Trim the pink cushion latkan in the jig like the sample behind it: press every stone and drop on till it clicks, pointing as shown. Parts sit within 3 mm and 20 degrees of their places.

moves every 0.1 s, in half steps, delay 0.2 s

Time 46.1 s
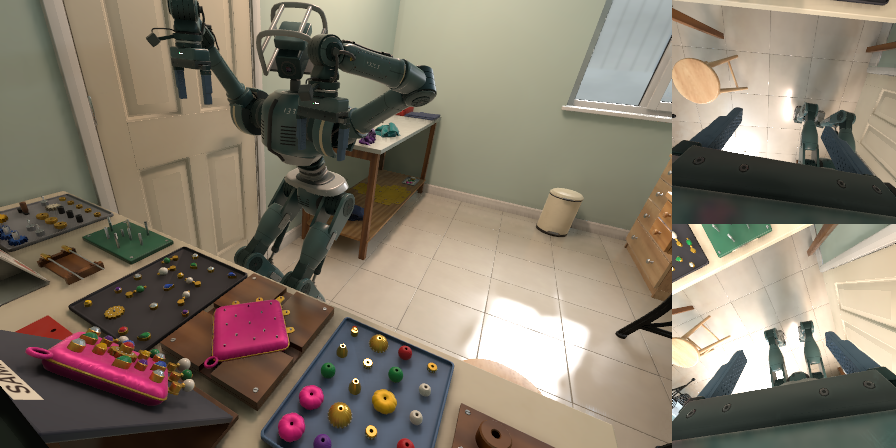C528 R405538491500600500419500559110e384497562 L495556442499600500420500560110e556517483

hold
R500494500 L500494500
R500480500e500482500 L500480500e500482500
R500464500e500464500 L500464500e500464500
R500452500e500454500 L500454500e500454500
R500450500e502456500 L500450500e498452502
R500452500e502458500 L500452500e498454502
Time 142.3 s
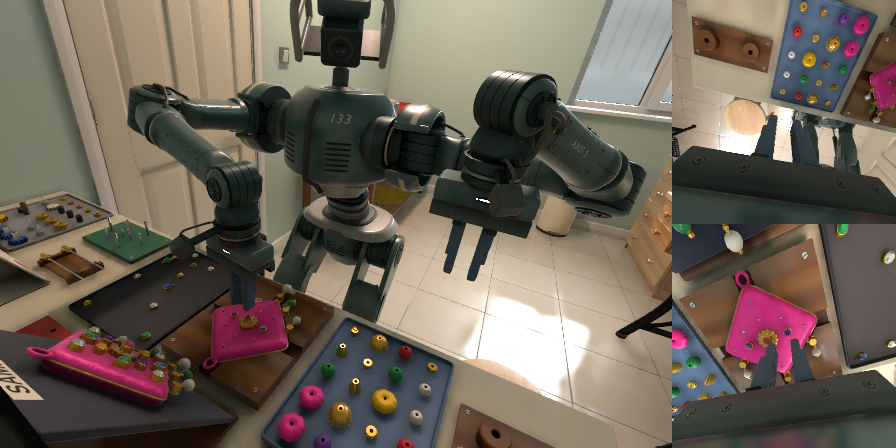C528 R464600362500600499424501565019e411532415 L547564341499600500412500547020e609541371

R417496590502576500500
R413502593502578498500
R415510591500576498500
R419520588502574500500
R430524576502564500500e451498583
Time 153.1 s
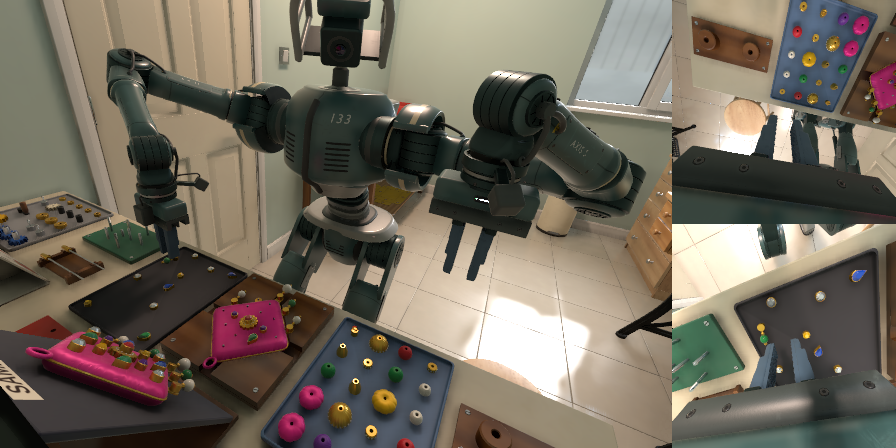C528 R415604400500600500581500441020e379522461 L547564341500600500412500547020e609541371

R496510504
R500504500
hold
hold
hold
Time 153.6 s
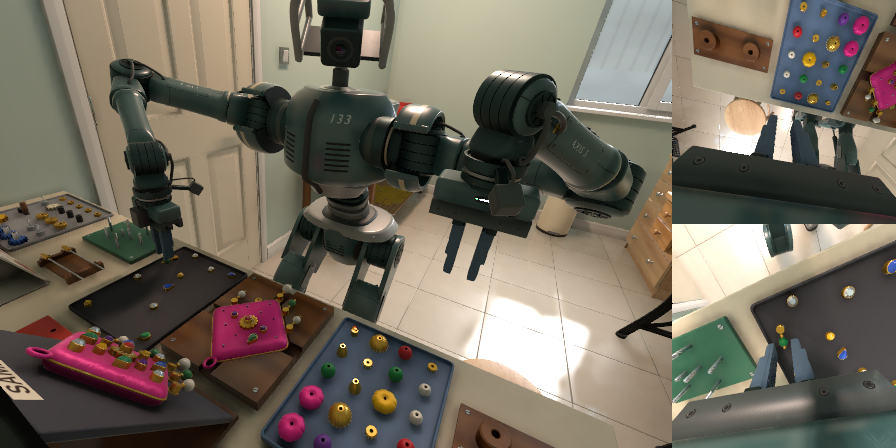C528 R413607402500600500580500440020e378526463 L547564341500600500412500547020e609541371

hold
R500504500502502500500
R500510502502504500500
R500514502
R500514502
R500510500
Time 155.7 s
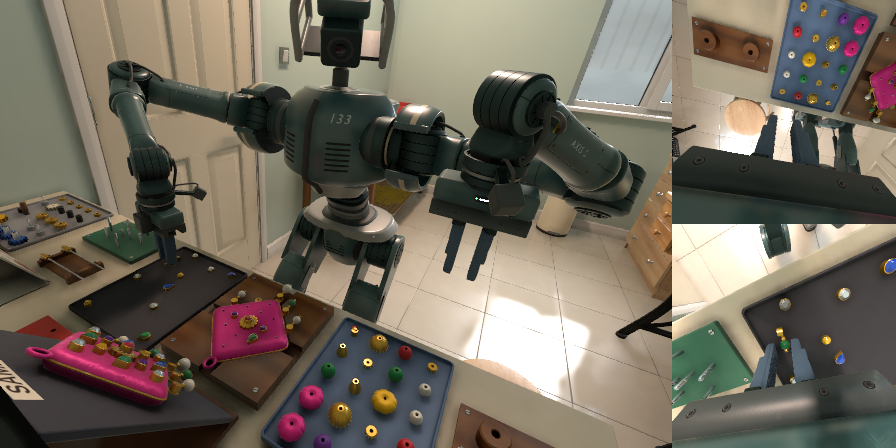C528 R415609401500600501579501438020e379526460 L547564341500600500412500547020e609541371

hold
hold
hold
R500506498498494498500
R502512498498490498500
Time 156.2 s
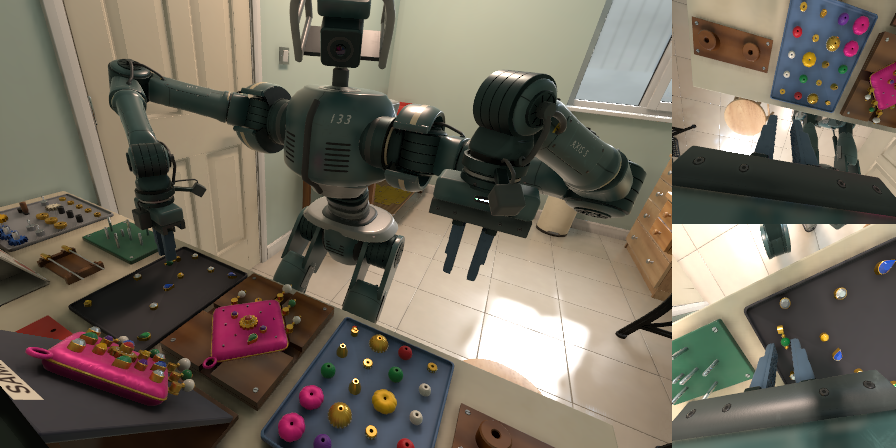C528 R415607401500600501579501438020e379526461 L547564341500600500412500547020e609541371

R502516498500490500500
R502516498
R500514498500498500500
R498512500
R500508500
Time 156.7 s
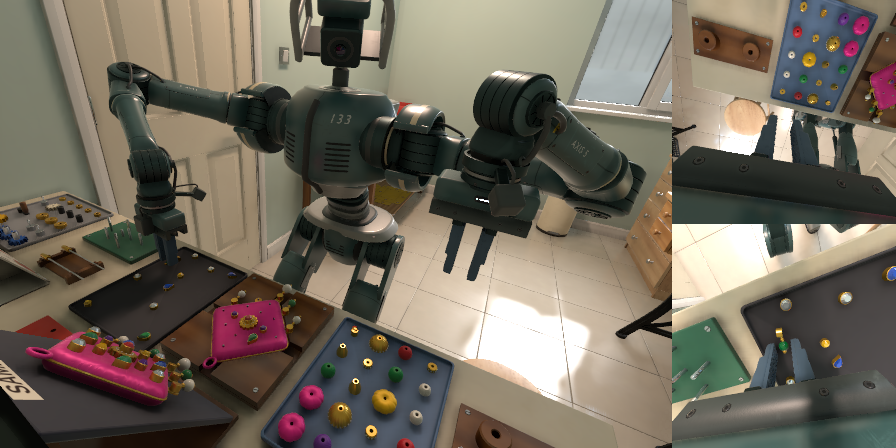C528 R415611401500600500582500443020e378528460 L547564341500600500412500547020e609541371

R500504500
hold
R500500500500500500479
hold
R500500500
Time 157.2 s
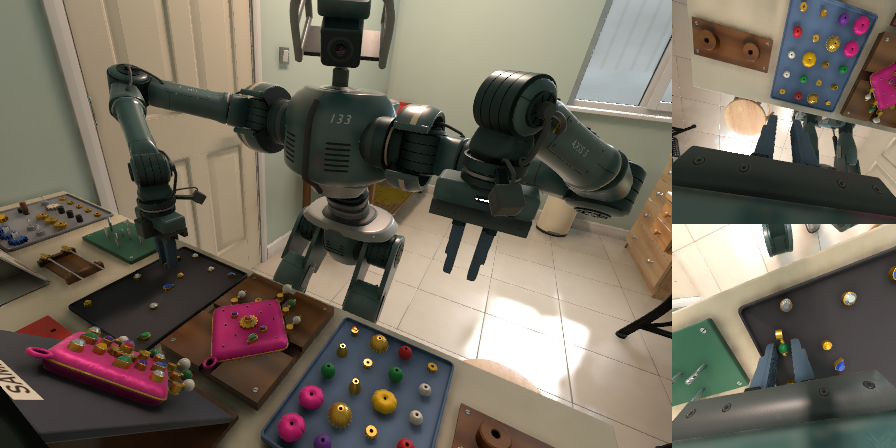C528 R415612401500600500582500443018e378528459 L547564341500600500412500547020e609541371

hold
hold
hold
R500488500
R500474500500498500500
R506462498500490500500
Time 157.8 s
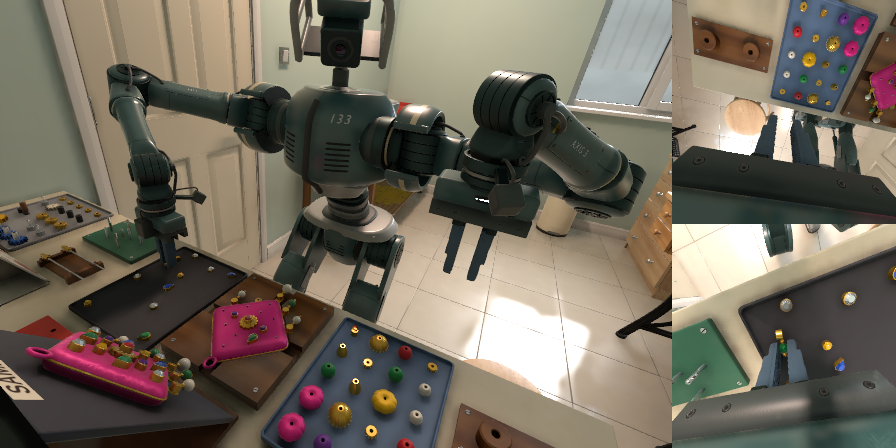C528 R415611401500600500582500443011e378528460 L547564341500600500412500547020e609541371

R512460495500480500500e506476498
R525462489500462500500
R537466484500444500500
R547474479500426500500
R555482477500412500500
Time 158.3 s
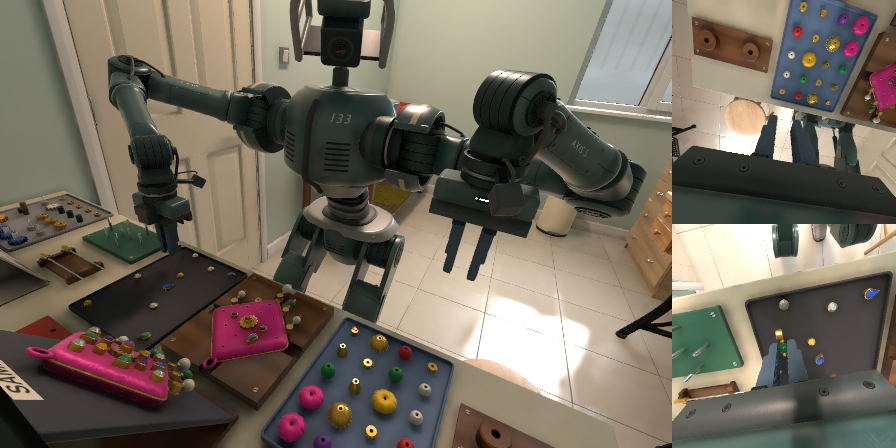C528 R420602399500600500595500468011e380523458 L547564341500600500412500547020e609541371

R561490475500404500500e521496449
R564496473500398500500e525496445
R566498472500396498500e527500443
R566498472500396498500
R566498474498396500500
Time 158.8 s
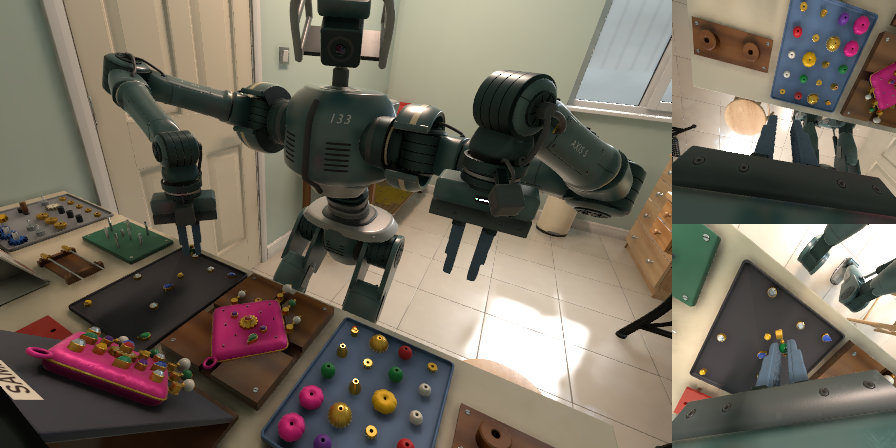C528 R436599392500600500585500552011e386522444 L547564341500600500412500547020e609541371

R566500474498396500500
R566500474498396500500
R564502471500396500500e541510448
R564504473500396500500e543510450
R566504474500396500500e543514452
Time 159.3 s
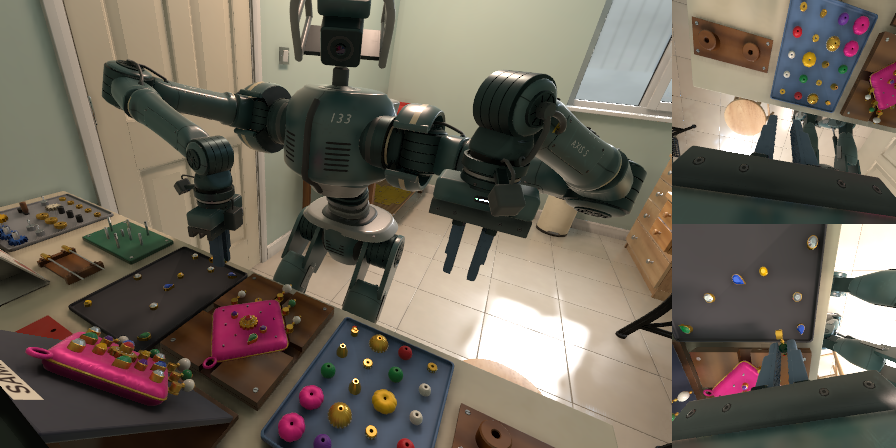C528 R453599385500600500506500600011e396525429 L547564341500600500412500547020e609541371

R562508473498400500500e540520456
R557512475498406500500e540520460
R549516479500418500500e538518466
R543516482500432500500
R531514488500452500500
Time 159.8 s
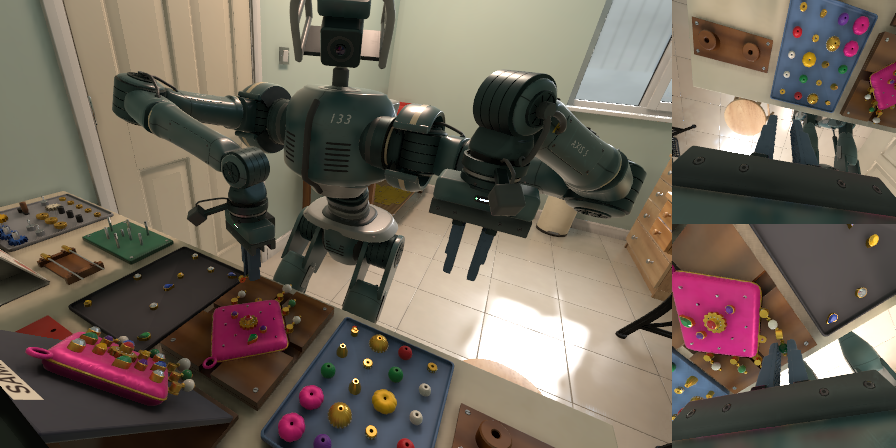C528 R469601378500600500427500569011e407530418 L547564341500600500412500547020e609541371

R518512493500470500500
R508510496498486498500
hold
R500504500500500500500
hold
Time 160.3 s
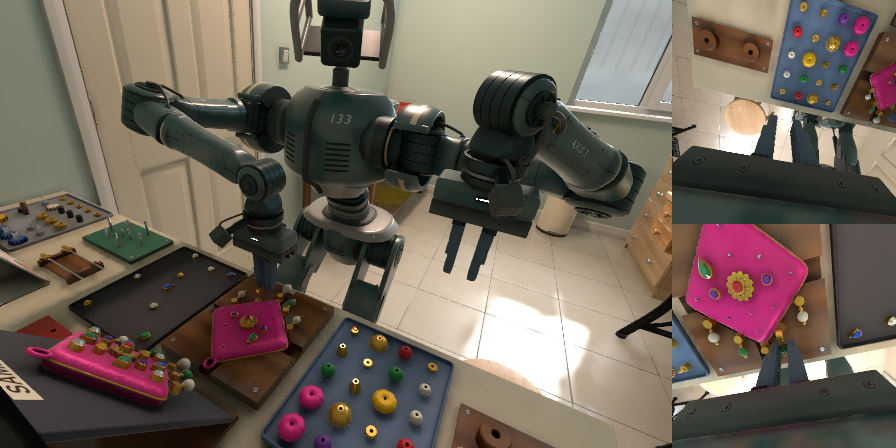C528 R474604376501600499412501548011e411533415 L547564341500600500412500547020e609541371

hold
hold
hold
R496504500500492500500
R494508500500484502500
R496512502500488502500
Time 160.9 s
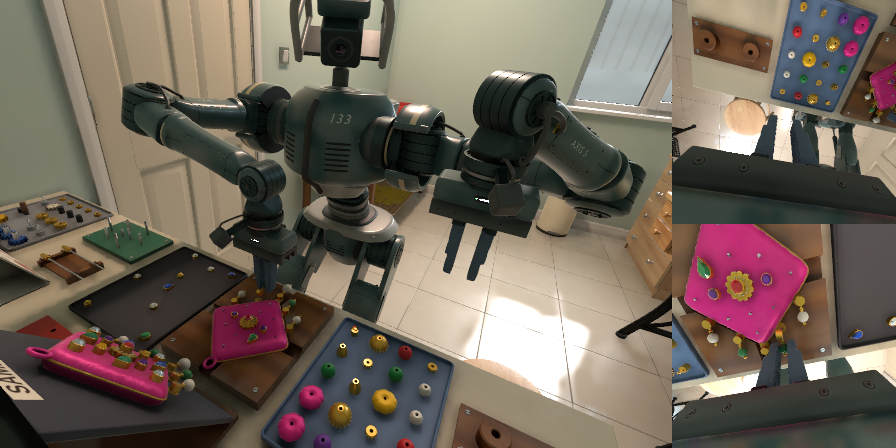C528 R473605376501600500411501546011e411533415 L547564341500600500412500547020e609541371

R500512500
R500510500500498500500
R500508500
R500508500
R500508500
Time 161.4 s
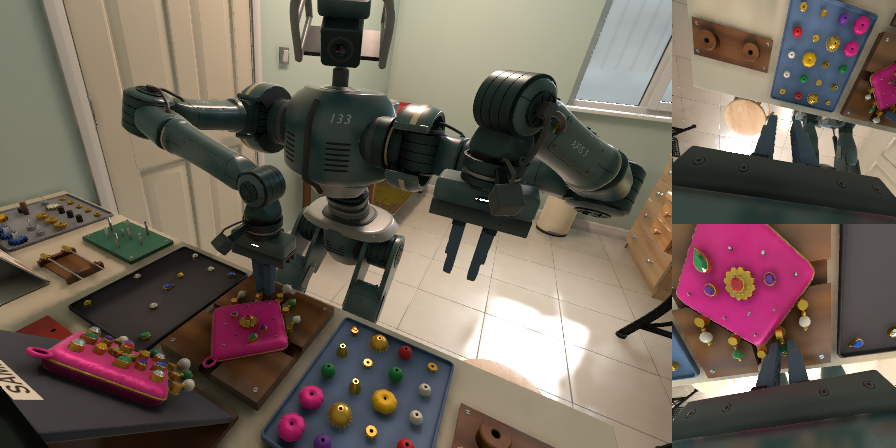C528 R473607376500600500409500540011e411534414 L547564341500600500412500547020e609541371

R498506500
R498504500500500500510
R498504500500500500509
hold
hold
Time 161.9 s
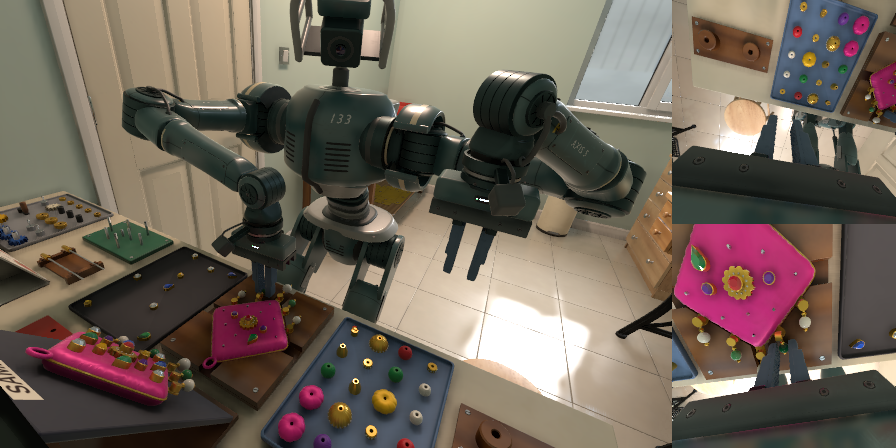C528 R473608377500600500409500540020e411535414 L547564341500600500412500547020e609541371

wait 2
R500486500
R500476500502500498500
R498478498
R496488492500500500480
R495496486
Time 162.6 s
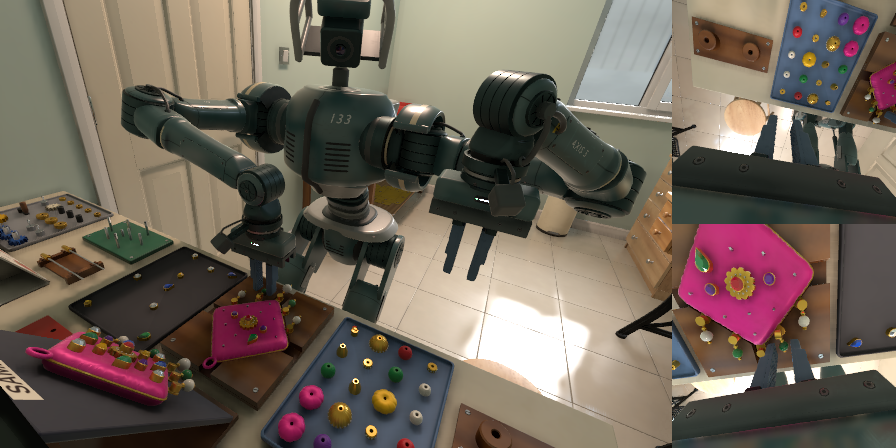C528 R473605377500600501409500540020e410533415 L547564341500600500412500547020e609541371

R493500480
R491504479
R493508484
R496510492
R498512498
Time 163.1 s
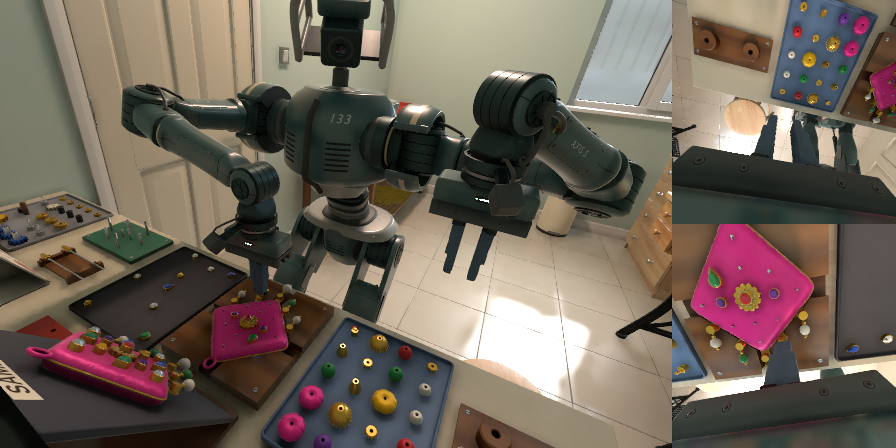C528 R471605372500600500408500540000e411534414 L547564341500600500412500547020e609541371

R500514500
R500516500
hold
hold
hold
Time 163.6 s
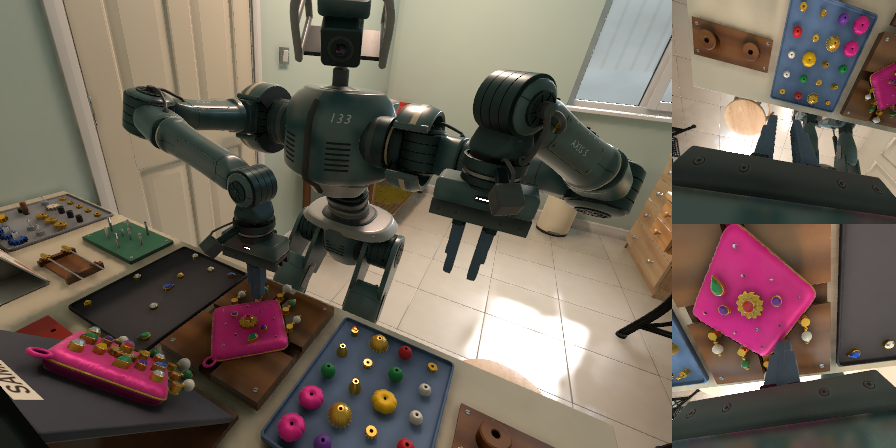C528 R471605371500600500409500540000e411534414 L547564341500600500412500547020e609541371

hold
hold
R498518504
R498520504
R498526504
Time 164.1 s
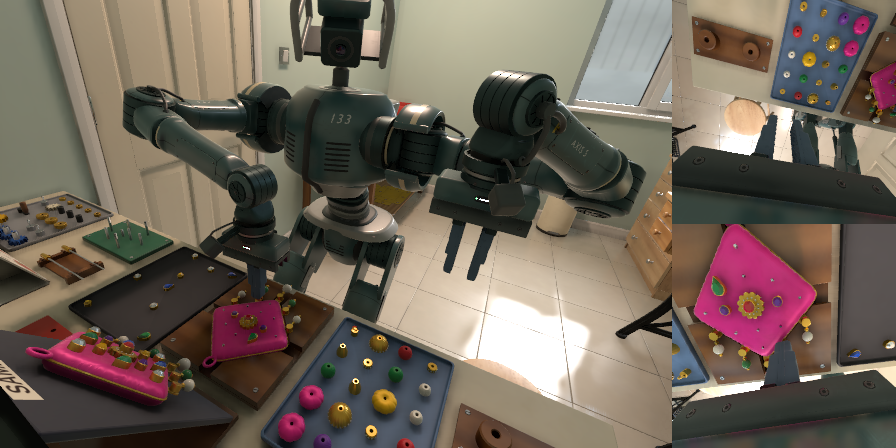C528 R471605371500600499409501540000e411534414 L547564341500600500412500547020e609541371

R498530504
R498534506
R496536508
hold
hold
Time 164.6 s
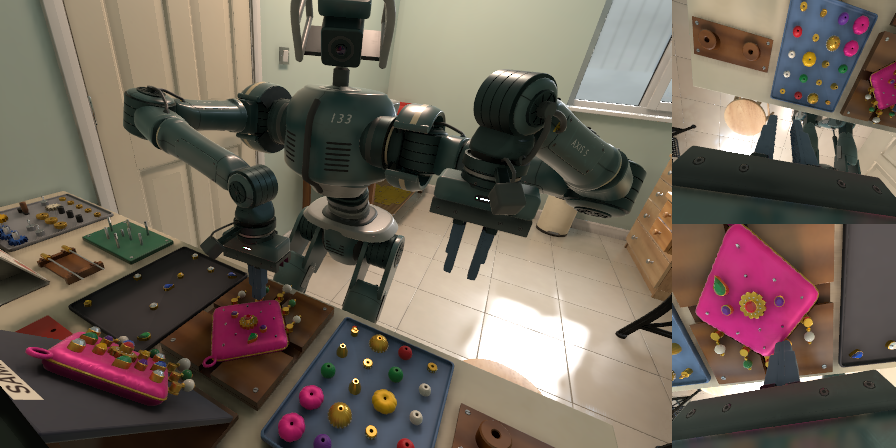C528 R471605371501600499408501540000e411535414 L547564341499600500412500547020e609541371

R494526506
R494520506
R494514504
R494508504
R494508504
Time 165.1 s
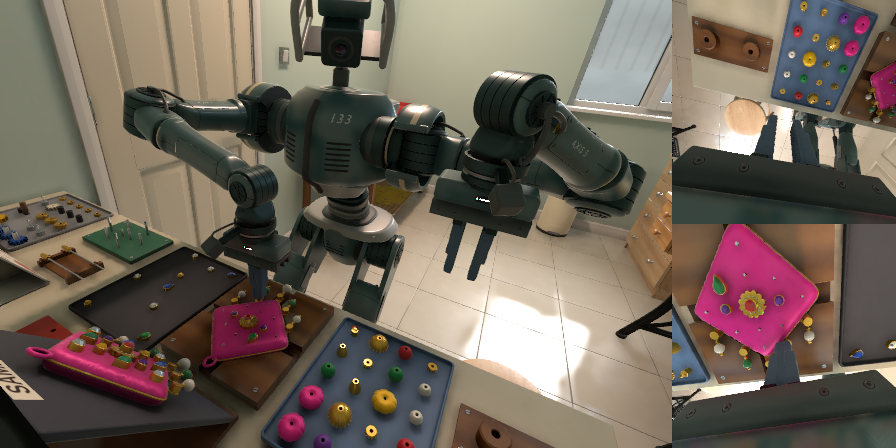C528 R472605371501600499408501540000e411535414 L547564341500600500412500547020e609541371

hold
hold
hold
R498504502
R498498502502500500520
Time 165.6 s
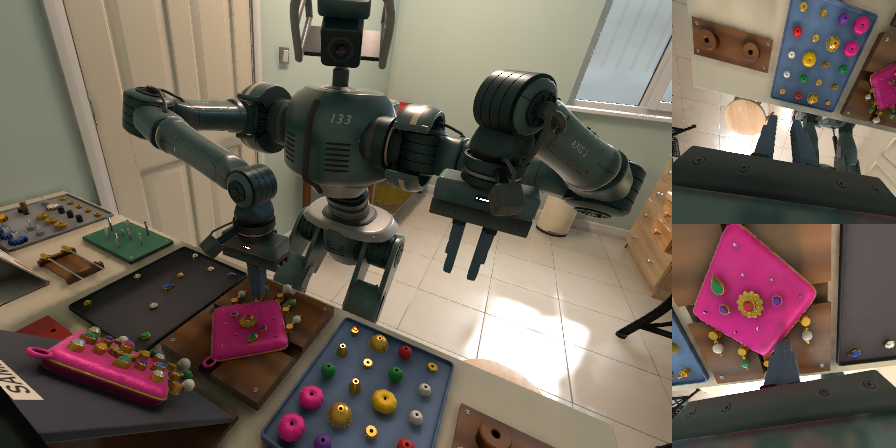C528 R471605371501600500408501540000e411534414 L547564341500600500412500547020e609541371

R498490502
R500482500
R500482500
R500488500
hold
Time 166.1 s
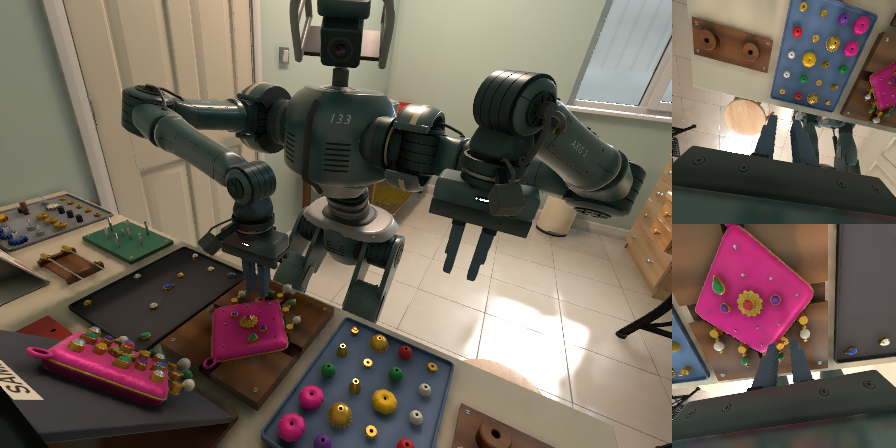C528 R471602372501600501408500540020e411533415 L547564341500600500412500547020e609541371

hold
hold
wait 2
R506500504494512496500
R511502511489522489500
R513504513485526483500
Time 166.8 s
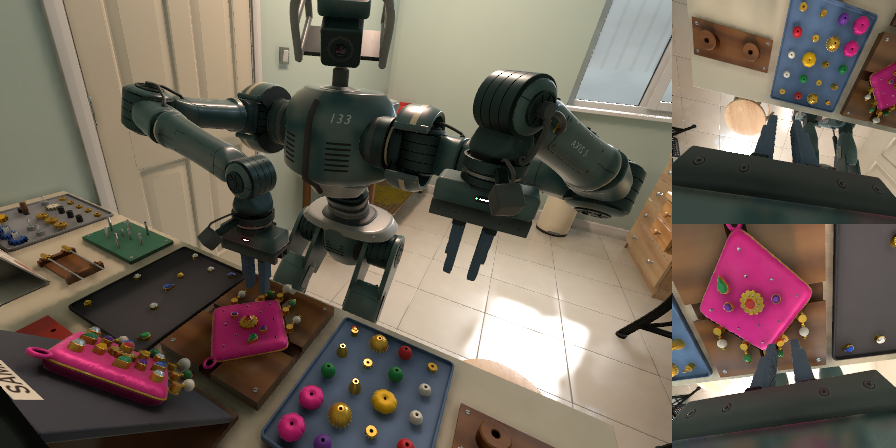C528 R471601372502600499410502543020e410533415 L547564341500600500412500547020e609541371

R513508515487528481500e469502522
R513508513489526481500
R513508511491522483500
R508508508495516488500
R504506504496508494500
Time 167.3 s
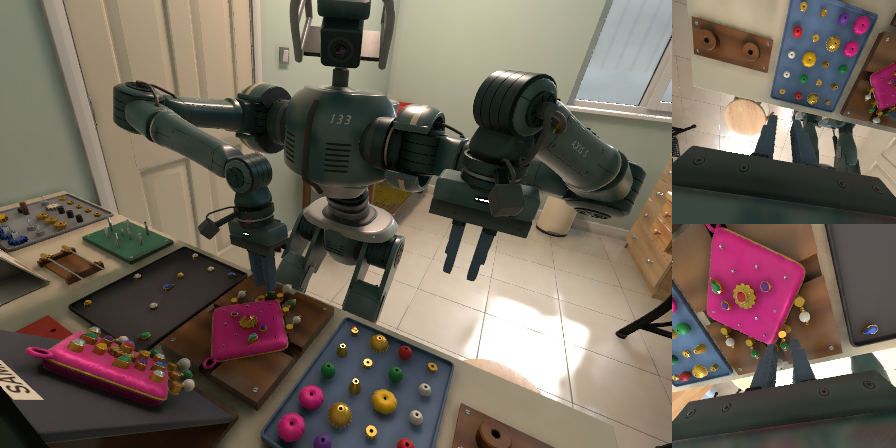C528 R475603375515598486424521562020e403534420 L547564341500600500412500547020e609541371

R502502502498504498500
hold
hold
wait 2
R500506498500498498500
R500512498
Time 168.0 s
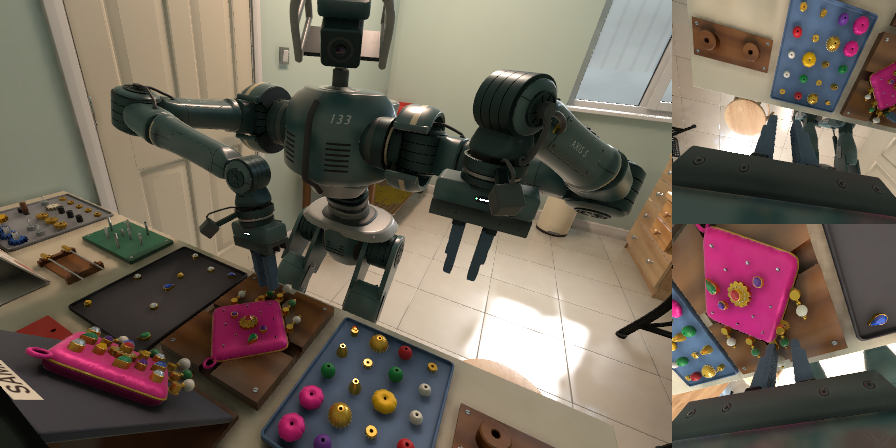C528 R475604376517597484428524565020e402535421 L547564341500600500412500547020e609541371

R500516498
R502514498
R504510498
R502508498
hold
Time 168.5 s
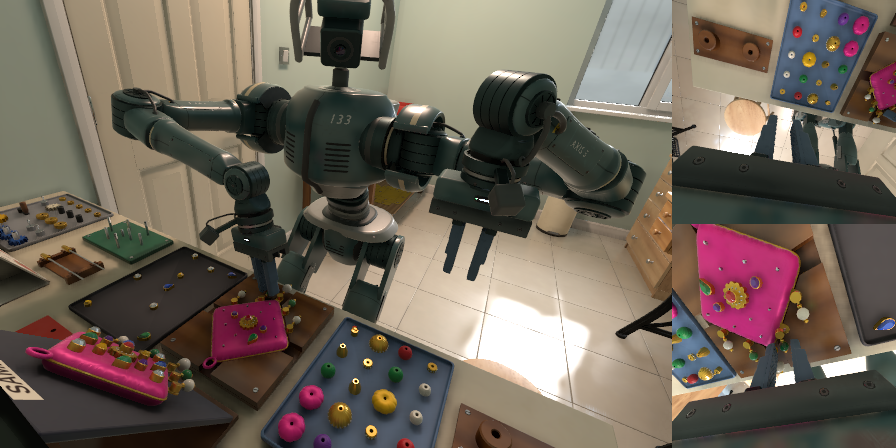C528 R476607375518597484427525564020e402537421 L547564341500600500412500547020e609541371

R500502500
R500502500500500500480
hold
hold
hold
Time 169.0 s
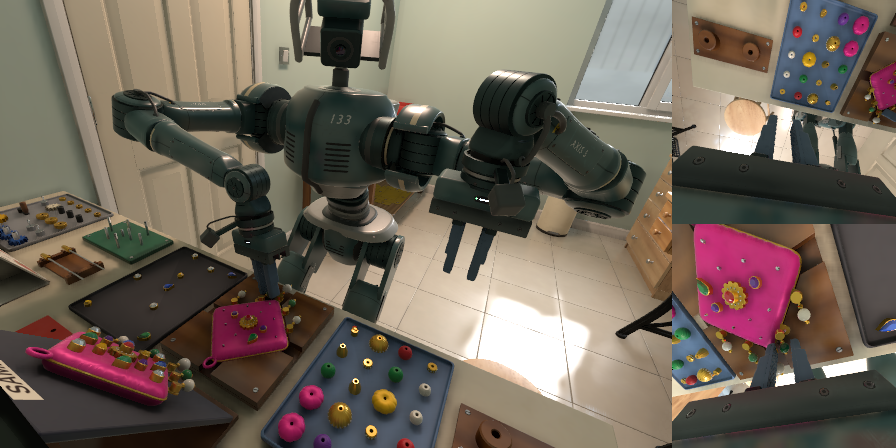C528 R476607375519597484427525564020e402537421 L547564341500600500412500547020e609541371

hold
hold
hold
hold
R500496502502498502500
R498490502504496504500
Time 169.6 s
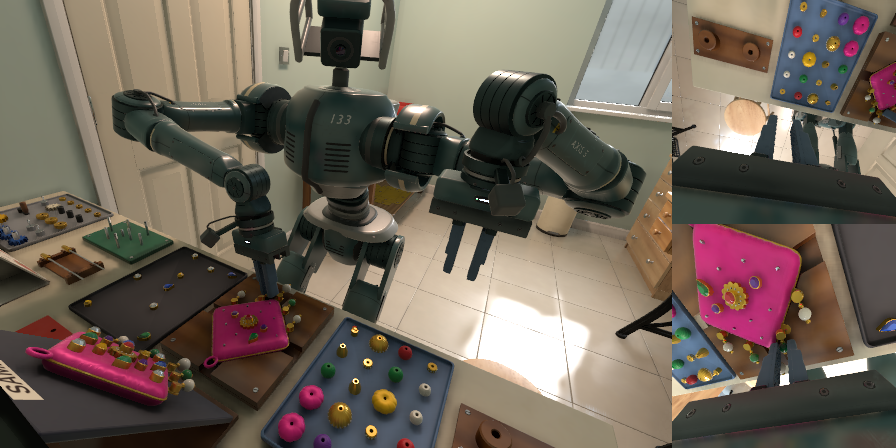C528 R476607375519597484427525564011e402537421 L547564341500600500412500547020e609541371

R496486500506490508500
R494484500507486514500
R492488502511482519500
R492494504513480519500
R492498504513480517500
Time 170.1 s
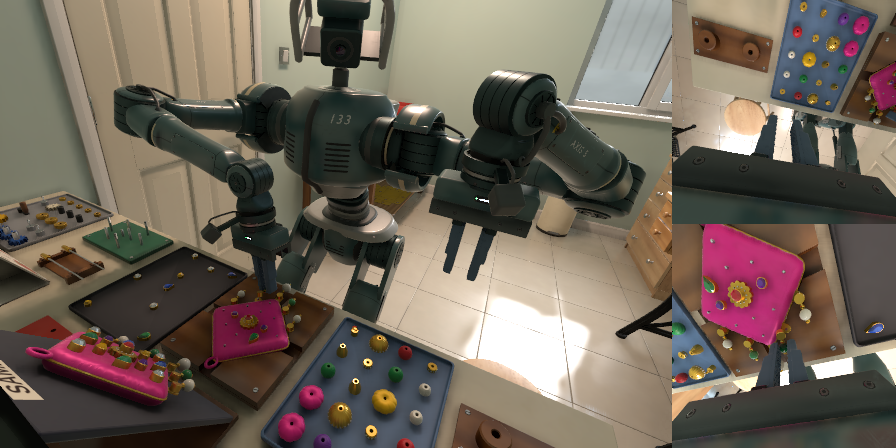C528 R474604375510599491419514557011e406534418 L547564341500600500412500547020e609541371

R494500502511484513500
R496500502508490508500
R496500500504494504500
R498500500
hold
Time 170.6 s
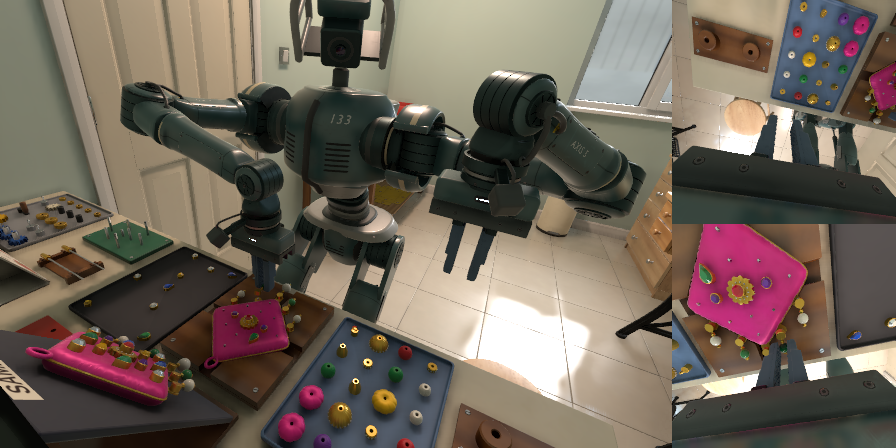C528 R473604376501600500412500547011e411533415 L547564341500600500412500547020e609541371

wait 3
R502502502506500496500
R502502504514500493500
R500504504516500493500
R500506502514500495500
R500508500508500496500
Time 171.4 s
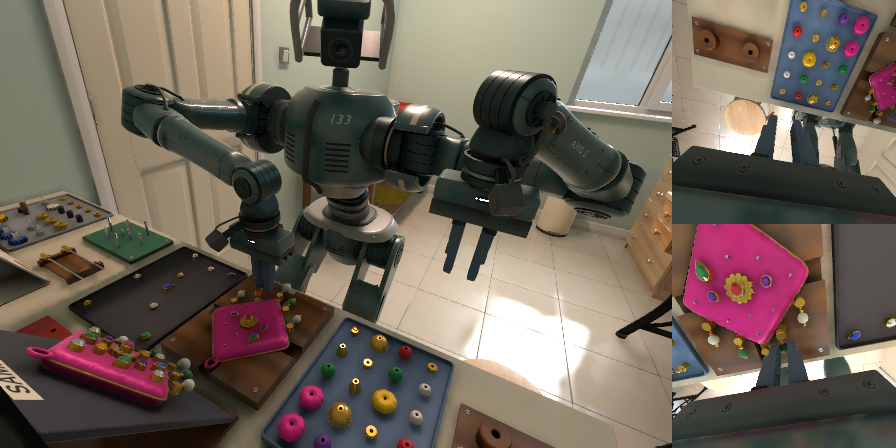C528 R473604376504600507412500547011e411535415 L547564341500600500412500547020e609541371

R500508500
R500510500
R500510500
hold
R500504500
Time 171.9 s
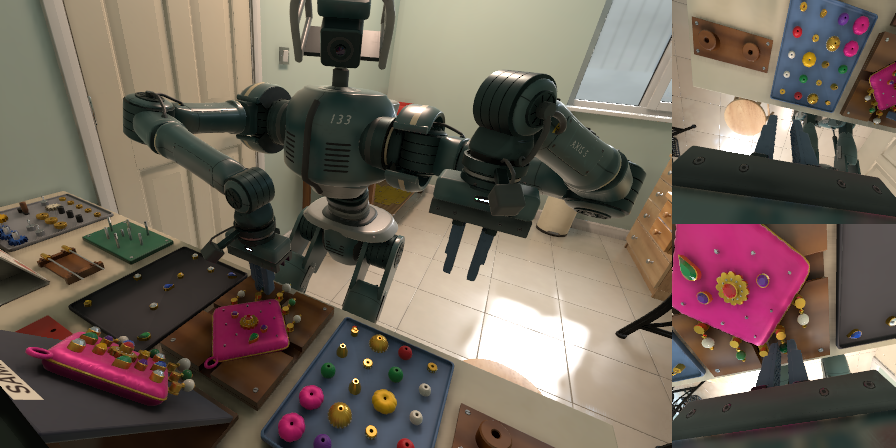C528 R473606377506599512412500547011e411537414 L547564341500600500412500547020e609541371

hold
R498504502500500500510
hold
R500502500
hold
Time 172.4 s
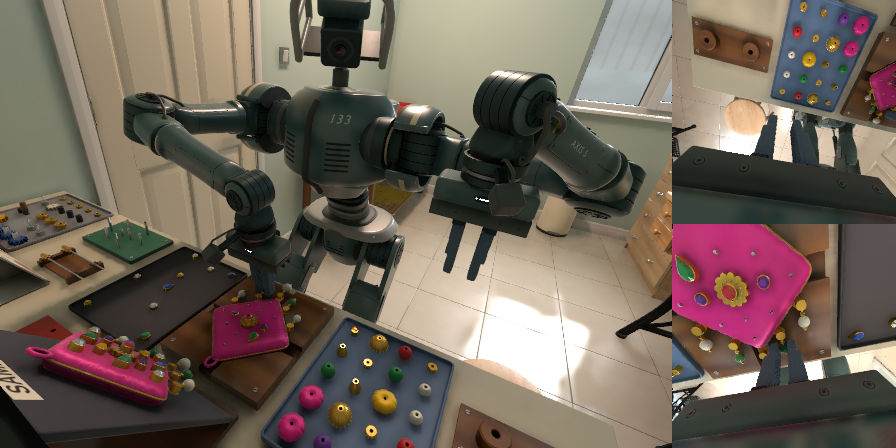C528 R473607377506599512412500547019e411537414 L547564341500600500412500547020e609541371

hold
hold
R500490500488500505500
R500480500475500511500
R498482498479500509500
R496490494494500504479
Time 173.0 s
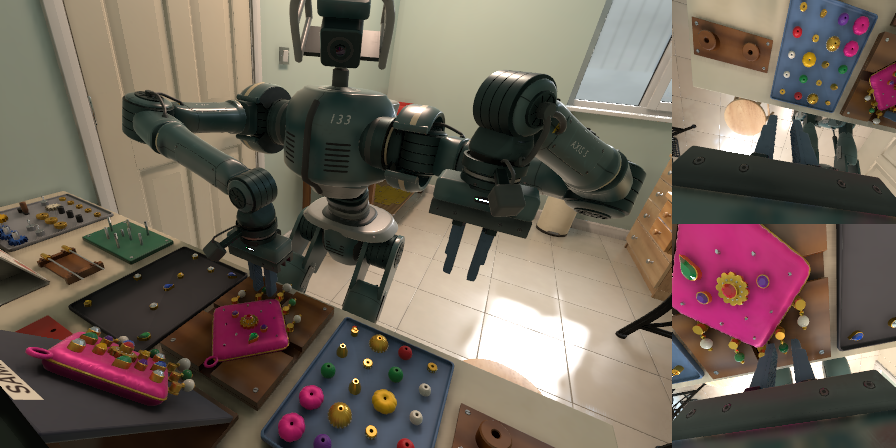C528 R473605377502600503412500547021e410534415 L547564341500600500412500547020e609541371

R493498484
R491500479
R491504481
R493506486
R497510490
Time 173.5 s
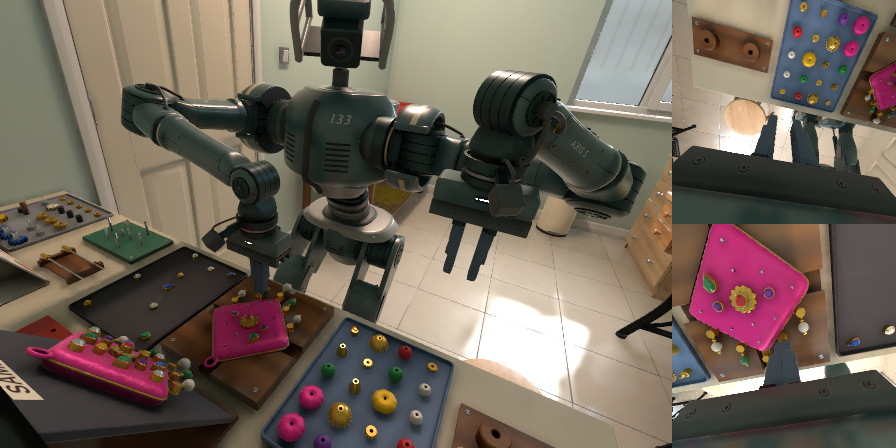C528 R471604373501600501412500547000e411534415 L547564341500600500412500547020e609541371

R500510496
R500508500
R500506500
hold
hold
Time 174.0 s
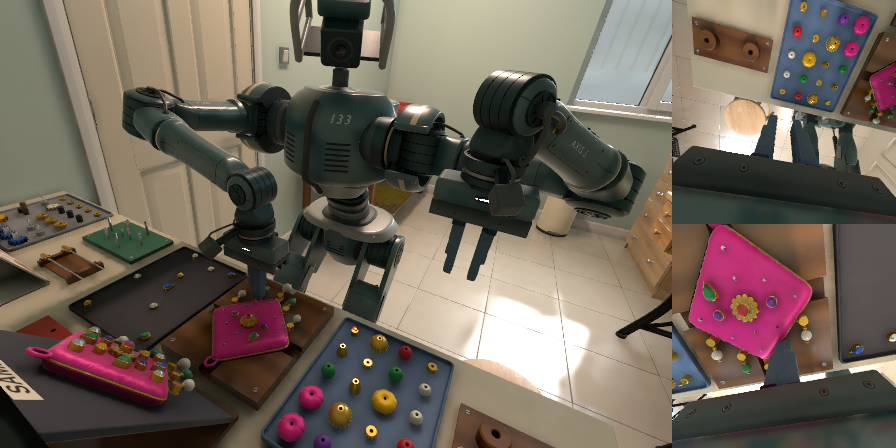C528 R471606372501600500412500547000e411535414 L547564341500600500412500547020e609541371

hold
R500512500
R500518500
R500524502
R500528502
R500532502
R500534502e504508496
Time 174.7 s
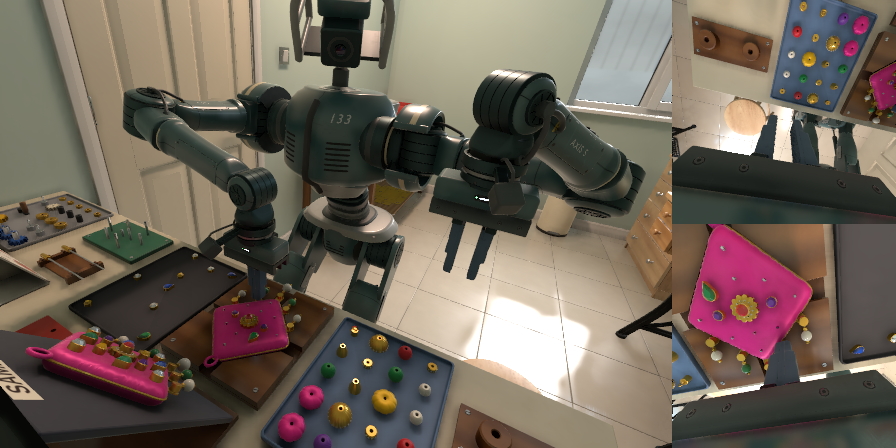C528 R471607372501600500412501547000e411535414 L547564341500600500412500547020e609541371

Re504508496
hold
R500526502
R500520502
R500512500
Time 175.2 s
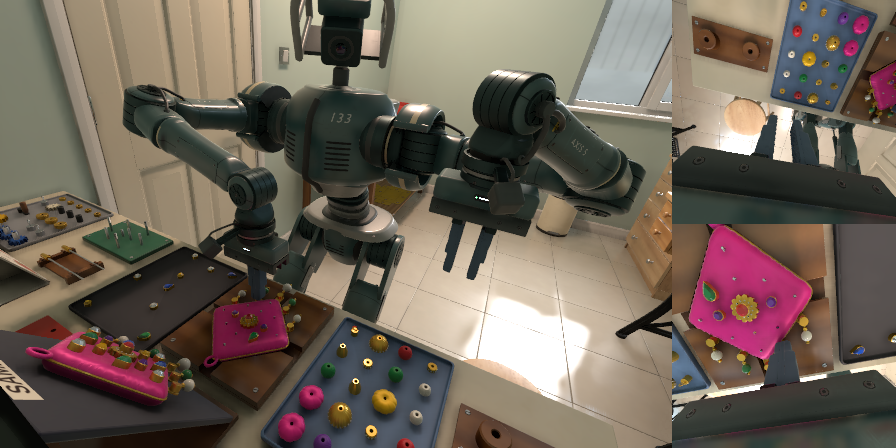C528 R471607372501600499412501547000e411534414 L547564341500600500412500547020e609541371

R500506500
hold
hold
hold
hold
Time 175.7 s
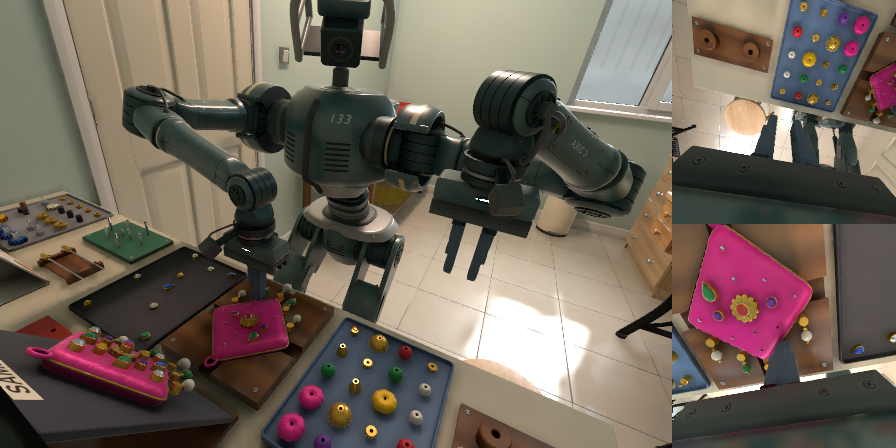C528 R471607372501600500412500547000e411534414 L547564341500600500412500547020e609541371

R500492500
R498480502500502500520
R488470503500504500500
R472472504500508500500
R449478509500514500500
R427484514500520500500
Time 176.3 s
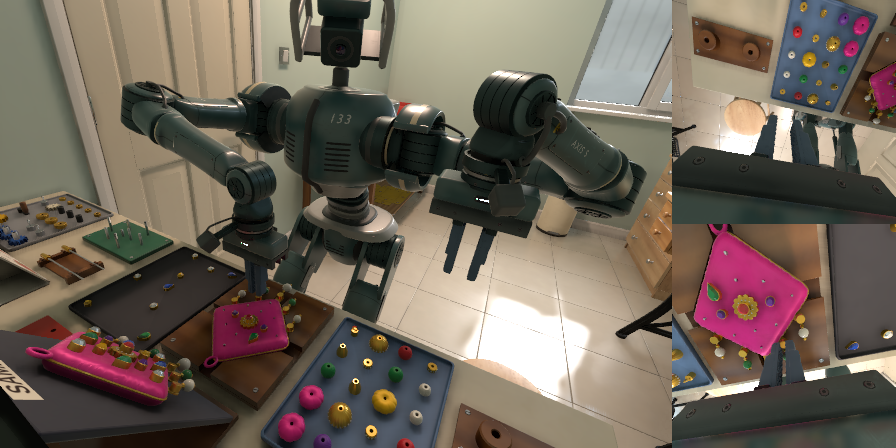C528 R469602372501600500413500549015e409531416 L547564341500600500412500547020e609541371

R405490519500524500500
R393498520500528500500
R387508522502530502500
R391516522502530502500
R401524519500528500500e455508560
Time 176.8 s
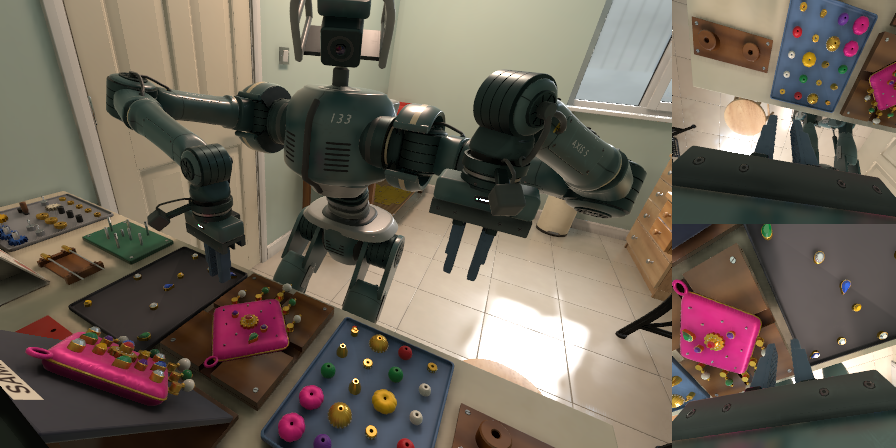C528 R446599376501600500425501566020e393530431 L547564341500600500412500547020e609541371

R415528515500524500500
R439526511500516500500
R462522508500510500500
R482516505500506502500
R494510502
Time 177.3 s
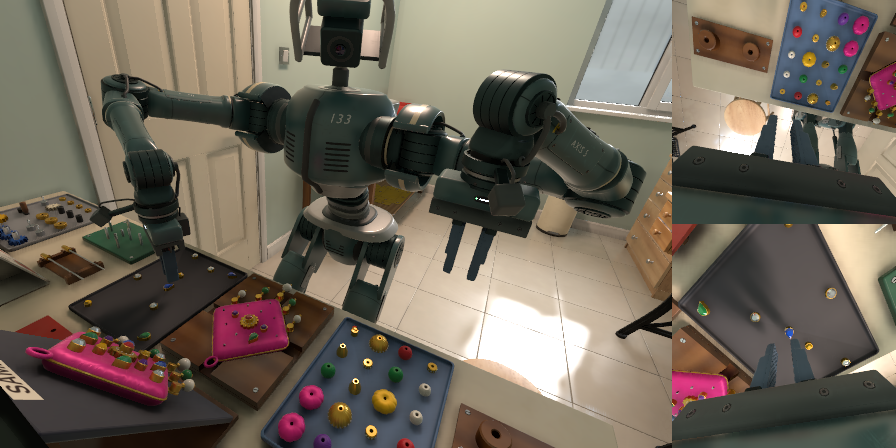C528 R425605380501600500440501580020e384533442 L547564341500600500412500547020e609541371

hold
R500502498
hold
hold
hold
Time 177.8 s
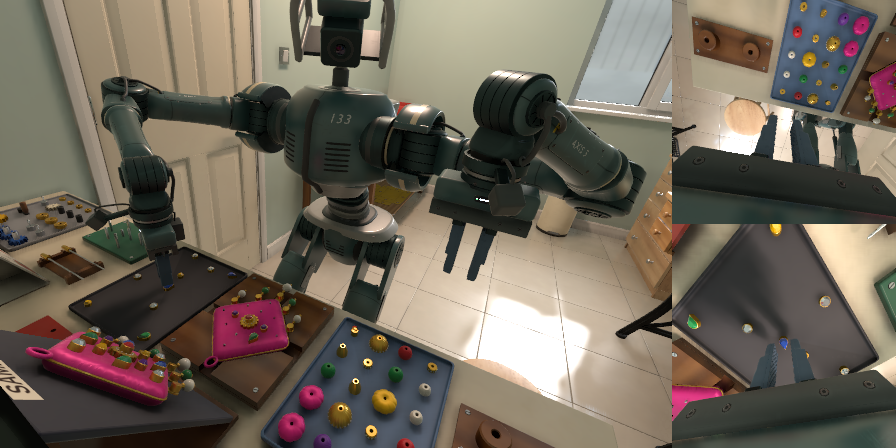C528 R423607381500600500442500581020e384534442 L547564341500600500412500547020e609541371

R502506500
R502512500
R500516500
R498518500
R500516500
R500512500
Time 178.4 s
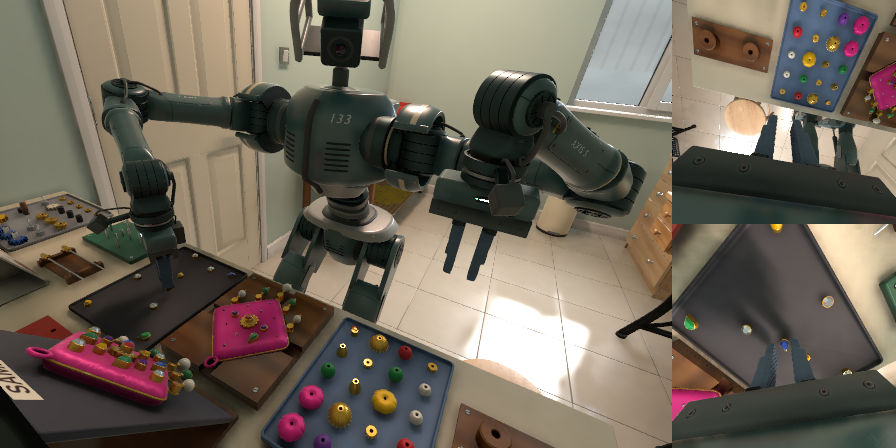C528 R423610381500600500442500581020e384535442 L547564341500600500412500547020e609541371

R500508500
hold
R500502500
R500500500502500500480
hold
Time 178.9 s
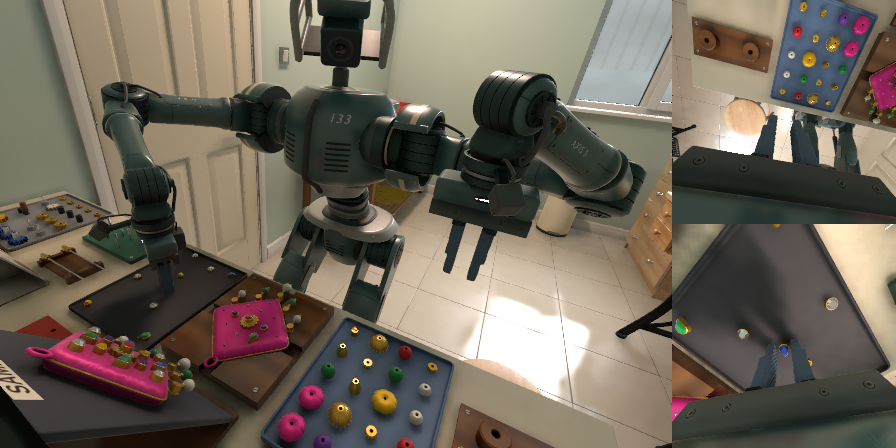C528 R423612381500600500442500581020e384536442 L547564341500600500412500547020e609541371

R500500500500500500500
hold
hold
hold
R500488500
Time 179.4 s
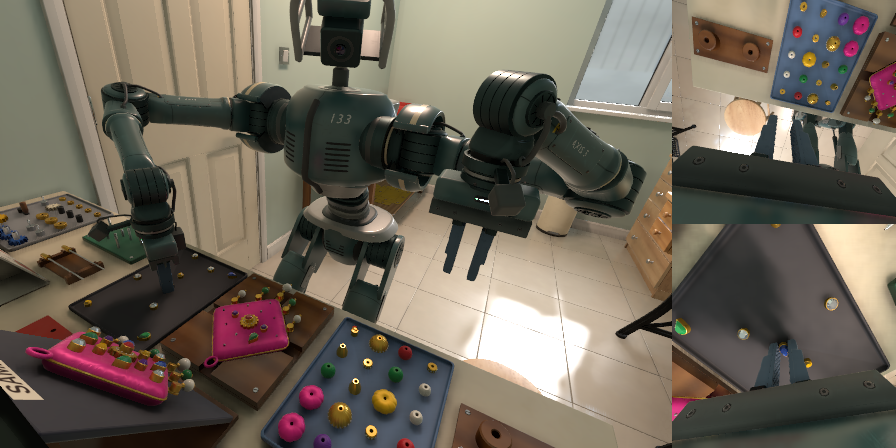C528 R423612381500600500442500581012e385536441 L547564341500600500412500547020e609541371

R502474498500502500500
R508462496500510500500
R516460493500522500500
R533462486500542500500e517474479
R547464481500562500500e526472467
R561472475500580500500e532476460
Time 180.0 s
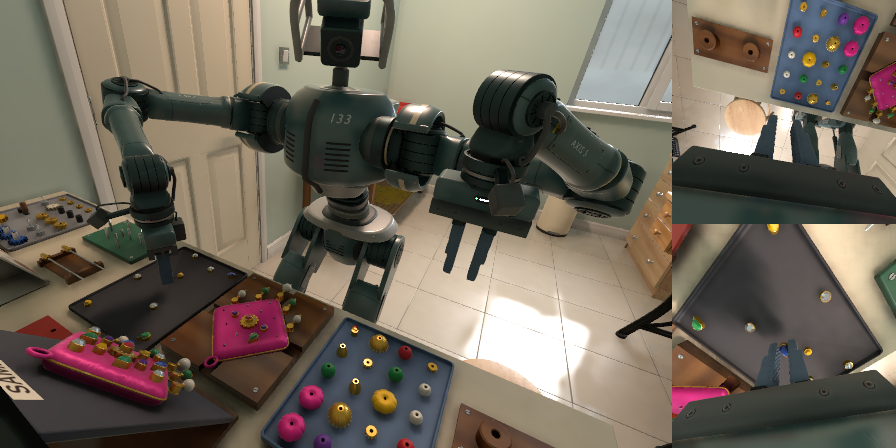C528 R426604380500600500452500588012e386532440 L547564341500600500412500547020e609541371

R572482470500594500500e541482450
R578490468500604500500e549484445
R582494466498610500500e555484445
R584498467498612500500e561484445
R584500467498614500500
